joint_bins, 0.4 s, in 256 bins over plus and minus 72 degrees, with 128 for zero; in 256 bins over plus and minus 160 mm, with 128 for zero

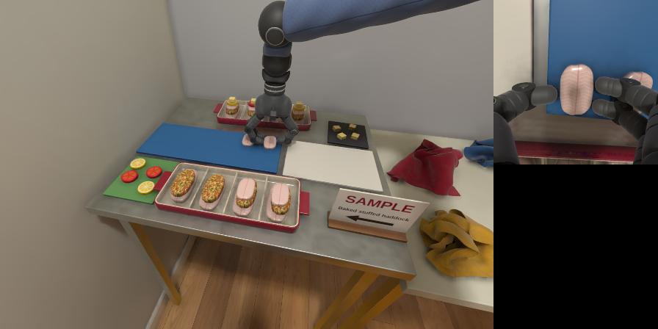R joints 120 26 -120 103 -69 23 86, 765 -112 17, -1 0 -100, 20 98 0, 44, tips 0 -34 158, 15 32 160, -15 32 160. Torso joints 531. Base. Head -2 41. Camera 141 -8 474, 75 -3 -67, -4 -100 0

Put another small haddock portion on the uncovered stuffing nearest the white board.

128 128 128 128 128 128 128 57 128 133 128 128 124 128 128 124 128 128 128 128 128 128 128
